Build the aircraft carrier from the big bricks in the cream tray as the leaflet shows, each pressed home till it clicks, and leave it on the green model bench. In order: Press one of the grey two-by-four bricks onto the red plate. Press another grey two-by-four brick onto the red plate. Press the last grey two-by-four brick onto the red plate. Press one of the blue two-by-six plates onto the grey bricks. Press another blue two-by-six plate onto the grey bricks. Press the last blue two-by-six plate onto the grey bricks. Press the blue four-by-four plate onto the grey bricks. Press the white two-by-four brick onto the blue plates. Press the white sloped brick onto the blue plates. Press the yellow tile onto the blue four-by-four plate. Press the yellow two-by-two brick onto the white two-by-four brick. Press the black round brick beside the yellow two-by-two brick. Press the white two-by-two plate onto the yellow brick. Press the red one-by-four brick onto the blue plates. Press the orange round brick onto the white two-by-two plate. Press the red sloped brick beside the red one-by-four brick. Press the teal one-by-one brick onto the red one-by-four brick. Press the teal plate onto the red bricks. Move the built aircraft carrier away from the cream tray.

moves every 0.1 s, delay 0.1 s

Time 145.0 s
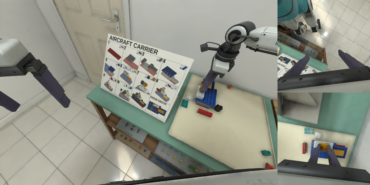C549 R584606349500600500546500589031e621528284 L433566293500600500401500490128e374507247

R501503500
R500504500
R500507500
R500510500
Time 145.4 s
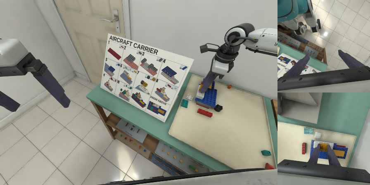C549 R584607349500600500546500589031e621528284 L433566293500600500401500490128e374507247

R500513500
R501513499
R501513499
R501512500
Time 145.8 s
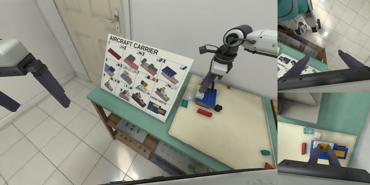C549 R584608349501600500546499589031e621529285 L433566293500600501401500490128e374507247

R501508500
R500503499
R500502499
hold
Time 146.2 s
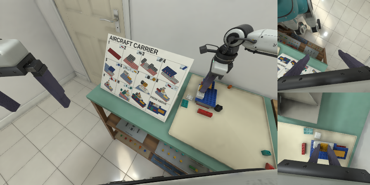C549 R584608349500600500546500589031e621528284 L433566293500600500401500490128e374507246

R500502500
hold
hold
R500500500
hold
hold
hold
R500500500500500500514
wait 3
